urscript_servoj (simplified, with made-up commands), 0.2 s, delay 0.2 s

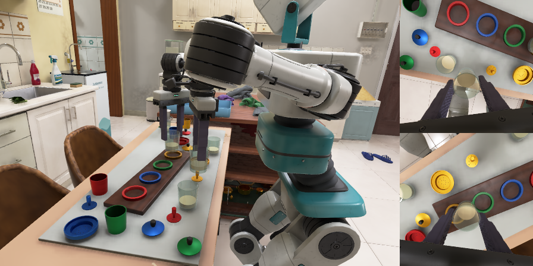R joints 98 26 -95 99 -82 88 -62, 442 -77 130, 0 0 -100, 71 71 0, 58. L joints 107 38 -97 127 -77 85 -78, 330 118 153, 0 0 -100, 26 -97 0, 58. Torso joints 283. Base. Camera 300 789 439, 4 -95 -32, -100 -6 4
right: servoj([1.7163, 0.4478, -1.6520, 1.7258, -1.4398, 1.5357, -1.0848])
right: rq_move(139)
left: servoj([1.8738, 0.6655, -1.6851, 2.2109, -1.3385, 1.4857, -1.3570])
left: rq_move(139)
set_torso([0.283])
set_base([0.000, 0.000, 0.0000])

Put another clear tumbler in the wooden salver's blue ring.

right: servoj([1.6644, 0.2875, -1.6676, 1.5488, -1.4809, 1.4978, -1.1012])
right: rq_move(149)
left: servoj([1.8994, 0.8216, -1.6593, 2.2496, -1.3024, 1.5506, -1.4638])
left: rq_move(151)
set_base([0.000, 0.000, 0.0003])
